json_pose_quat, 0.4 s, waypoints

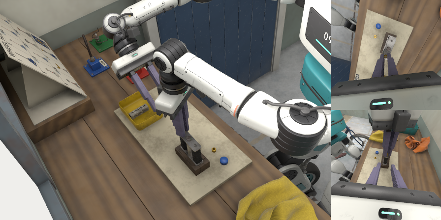R 554 -123 154, -25 75 -62, 95 33 0, 36. L 524 -33 126, 0 -1 -100, 71 70 0, 11. Camera 635 570 876, -8 -67 -73, -95 27 -14
{"right": {"position": [0.554, -0.123, 0.154], "rotation": [0.356, -0.521, -0.732, -0.256], "gripper": 0.036}, "left": {"position": [0.524, -0.033, 0.126], "rotation": [0.002, 0.385, 0.923, -0.002], "gripper": 0.011}}

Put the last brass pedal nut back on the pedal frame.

{"right": {"position": [0.555, -0.123, 0.154]}, "left": {"position": [0.525, -0.032, 0.126], "rotation": [0.003, 0.387, 0.922, 0.000], "gripper": 0.021}}
